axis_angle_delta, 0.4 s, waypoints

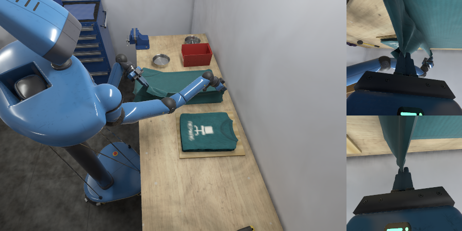R 858 -333 990, 66 -28 -70, 39 92 0, 2. L 432 7 1057, 21 -80 -56, 97 25 0, 4. Base. Camera -82 -768 1991, 41 41 -81, 73 -68 3

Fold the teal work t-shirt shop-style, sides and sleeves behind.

right position: 1.2 1.7 -1.5; rotation: -0.16 -0.29 0.94 3.9; gripper: 0.3
left position: 2.3 3.2 -2.3; rotation: 0.89 0.24 0.39 2.3; gripper: 0.6
base: 0.0 0.0 0.0
